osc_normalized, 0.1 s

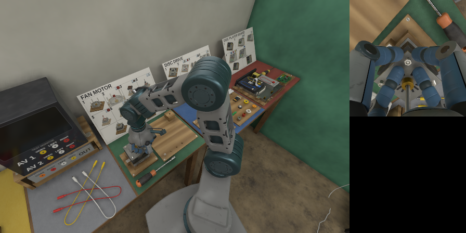R 416 130 919, 0 0 -100, -31 95 0, 27, tips 0 -22 158, 21 0 157, 0 25 158, -21 0 157. Base. Camera 13 134 1563, 62 -24 -75, -37 -93 0

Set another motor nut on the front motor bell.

[-0.001, -0.001, 0.039, 0.000, 0.000, 0.000, 0.69, 0.000, 0.000, 0.000, 0.000, 0.000, 0.000, 0.000, 0.000, 0.000, 0.000, 0.000, 0.000, 0.000, 0.000, 0.000]
